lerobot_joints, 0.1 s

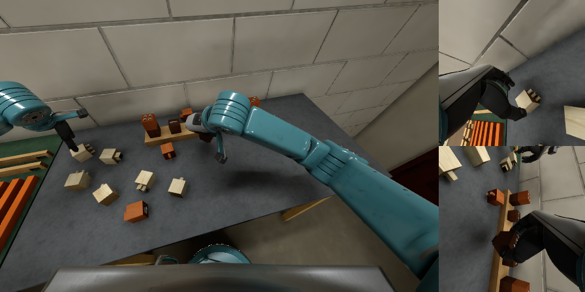R joints 67 11 -63 111 29 -86 0, 502 44 97, 47 -19 -86, 37 93 -1, 34, tips 16 21 124, 20 70 125, 4 70 125. L joints 78 79 -72 111 47 -88 74, 477 494 79, -12 12 -98, -72 -69 0, 60, tips 15 -9 125, 21 -84 126, 4 -84 126. Torso joints 253. Base. Camera 165 0 459, 61 0 -79, 0 -100 0
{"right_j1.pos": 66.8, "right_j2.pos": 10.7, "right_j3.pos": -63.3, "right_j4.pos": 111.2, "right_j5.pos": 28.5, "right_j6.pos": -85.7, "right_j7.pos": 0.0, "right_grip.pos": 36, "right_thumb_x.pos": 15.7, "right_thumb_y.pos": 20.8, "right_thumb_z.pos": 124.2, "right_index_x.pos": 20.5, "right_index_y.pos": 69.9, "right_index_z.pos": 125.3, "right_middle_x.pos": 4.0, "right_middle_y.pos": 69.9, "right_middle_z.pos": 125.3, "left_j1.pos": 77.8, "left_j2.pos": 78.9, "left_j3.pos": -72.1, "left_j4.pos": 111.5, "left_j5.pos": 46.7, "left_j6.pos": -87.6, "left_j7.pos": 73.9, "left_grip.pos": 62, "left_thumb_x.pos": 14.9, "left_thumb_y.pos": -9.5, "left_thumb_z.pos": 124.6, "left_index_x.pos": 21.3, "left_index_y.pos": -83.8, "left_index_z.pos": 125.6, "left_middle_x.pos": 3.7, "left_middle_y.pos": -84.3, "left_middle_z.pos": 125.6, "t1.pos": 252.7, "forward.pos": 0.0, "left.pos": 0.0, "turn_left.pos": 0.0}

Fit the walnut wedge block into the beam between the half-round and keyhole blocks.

{"right_j1.pos": 71.3, "right_j2.pos": 10.7, "right_j3.pos": -61.2, "right_j4.pos": 98.0, "right_j5.pos": 46.0, "right_j6.pos": -71.5, "right_j7.pos": -23.1, "right_grip.pos": 20, "right_thumb_x.pos": 17.9, "right_thumb_y.pos": 47.0, "right_thumb_z.pos": 116.8, "right_index_x.pos": 20.0, "right_index_y.pos": 52.9, "right_index_z.pos": 120.4, "right_middle_x.pos": 4.4, "right_middle_y.pos": 60.3, "right_middle_z.pos": 122.3, "left_j1.pos": 77.7, "left_j2.pos": 79.0, "left_j3.pos": -72.1, "left_j4.pos": 111.4, "left_j5.pos": 46.7, "left_j6.pos": -87.6, "left_j7.pos": 73.9, "left_grip.pos": 62, "left_thumb_x.pos": 15.1, "left_thumb_y.pos": -9.4, "left_thumb_z.pos": 124.5, "left_index_x.pos": 21.3, "left_index_y.pos": -83.6, "left_index_z.pos": 125.6, "left_middle_x.pos": 3.7, "left_middle_y.pos": -84.4, "left_middle_z.pos": 125.7, "t1.pos": 252.8, "forward.pos": 0.0, "left.pos": 0.1, "turn_left.pos": 0.0}
